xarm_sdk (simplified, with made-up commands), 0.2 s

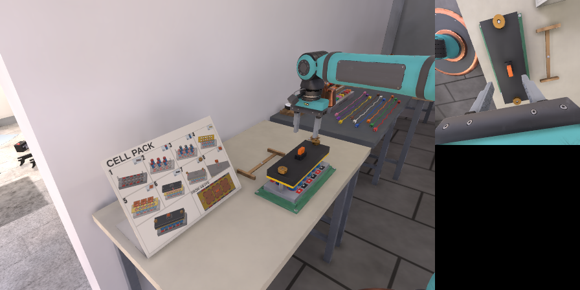R 546 -96 219, 0 1 -100, 99 15 1, 60. Base. Camera 93 638 605, 71 -53 -46, -62 -78 -5
arm.set_servo_cartesian([546.1, -95.9, 218.6, 179.7, -0.5, 98.7])
arm.set_gripper_position(462)
base.move(0.0, 0.0, 0.0)

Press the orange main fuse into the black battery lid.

arm.set_servo_cartesian([519.2, -100.3, 253.6, 179.7, -0.5, 98.7])
